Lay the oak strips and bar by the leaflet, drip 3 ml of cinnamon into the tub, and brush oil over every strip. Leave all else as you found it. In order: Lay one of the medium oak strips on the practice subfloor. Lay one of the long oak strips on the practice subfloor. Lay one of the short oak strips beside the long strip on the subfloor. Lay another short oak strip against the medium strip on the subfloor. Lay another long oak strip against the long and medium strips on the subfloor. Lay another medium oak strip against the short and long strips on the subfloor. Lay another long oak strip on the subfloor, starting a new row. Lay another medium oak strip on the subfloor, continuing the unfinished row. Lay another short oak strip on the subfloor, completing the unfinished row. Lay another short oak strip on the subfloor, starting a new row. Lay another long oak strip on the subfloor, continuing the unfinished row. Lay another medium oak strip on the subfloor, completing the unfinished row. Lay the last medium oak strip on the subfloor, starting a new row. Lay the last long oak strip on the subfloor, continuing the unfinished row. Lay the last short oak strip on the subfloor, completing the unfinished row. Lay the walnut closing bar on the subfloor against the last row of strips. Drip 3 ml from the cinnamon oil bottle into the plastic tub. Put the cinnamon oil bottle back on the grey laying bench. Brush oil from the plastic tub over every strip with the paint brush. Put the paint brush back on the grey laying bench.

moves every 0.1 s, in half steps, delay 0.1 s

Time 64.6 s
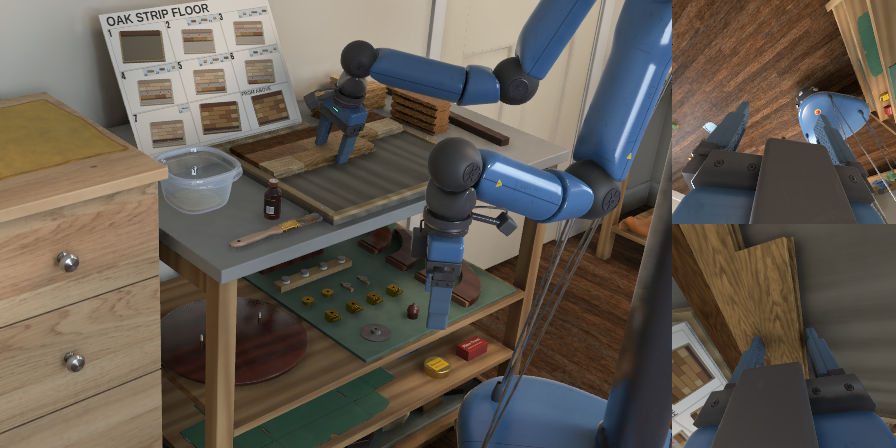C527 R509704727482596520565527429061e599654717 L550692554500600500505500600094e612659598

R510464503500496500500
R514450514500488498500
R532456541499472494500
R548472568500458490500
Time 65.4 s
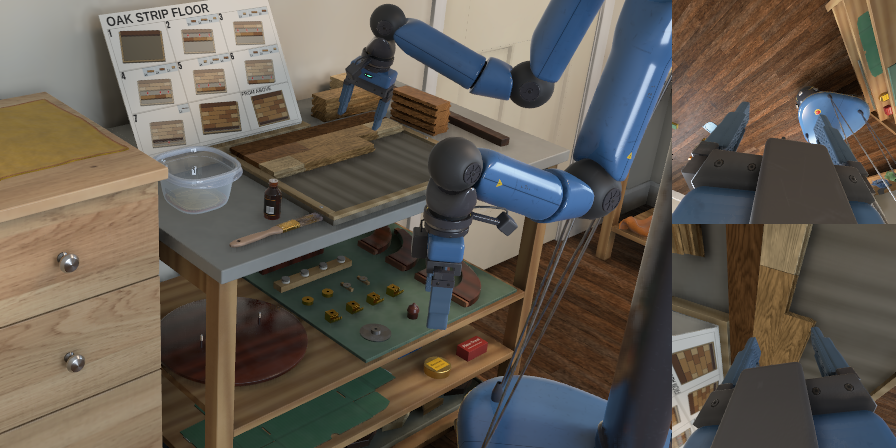C527 R524691747482598511592520467074e608657723 L550692554500600500505500600094e612659598

R562486584500444488500
R564486587502444488500
R564488587502444488500
R564490587503444490500
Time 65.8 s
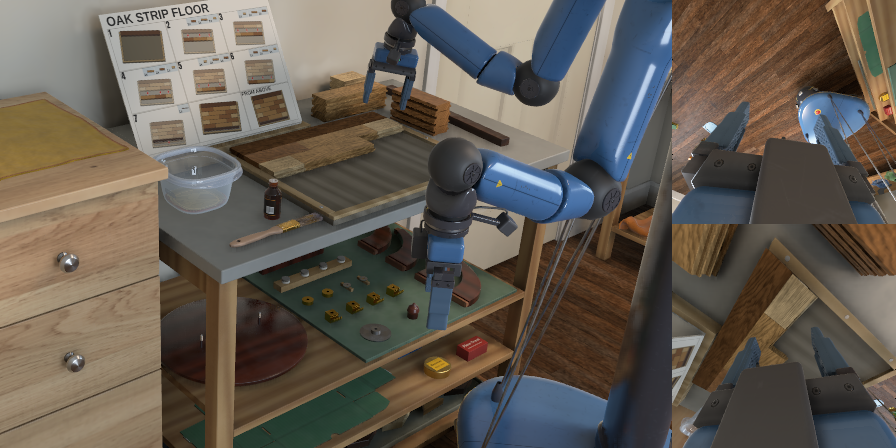C527 R538688766487599505599512509074e612658728 L550692554500600500505500600094e612659598

R563490589505444493500
R561492588507444493500
R558494584509448491500
R555494575509452491500
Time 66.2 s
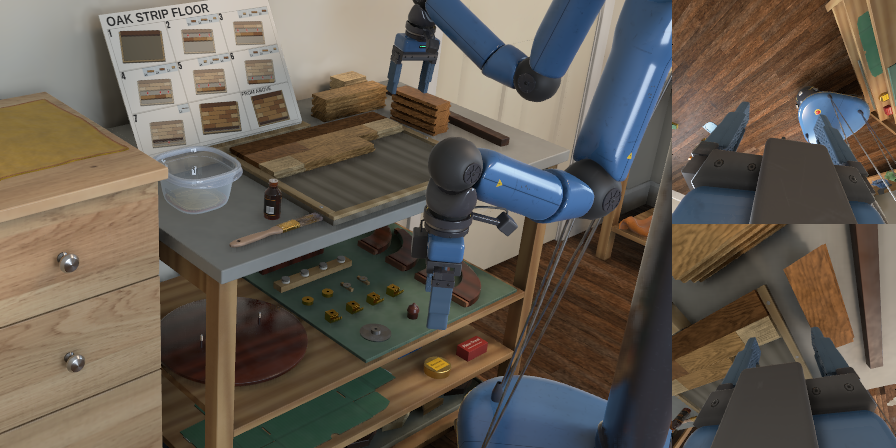C527 R552686785491599504587506550074e614657734 L550692554500600500505500600094e612659598

R540498557507462493500
R525504536503476492500
R513504518
R505500507502496498500
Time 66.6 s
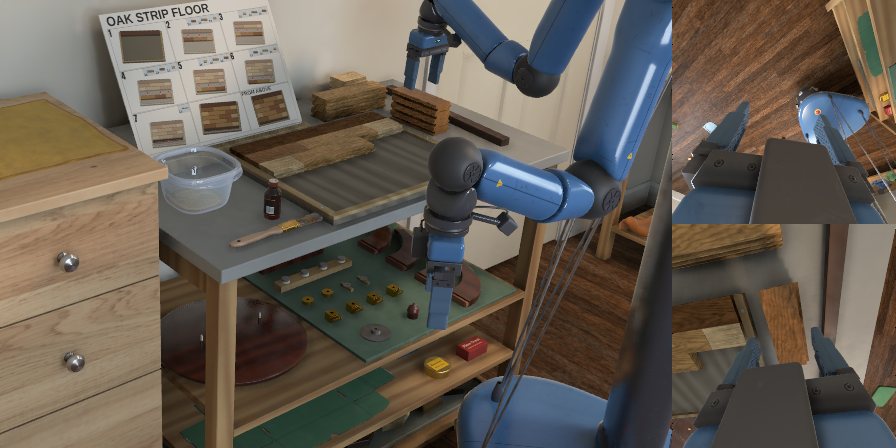C527 R560686796495600505572500569074e614657739 L550692554500600500505500600094e612659598

R502500502
R500500502500500500500
hold
hold
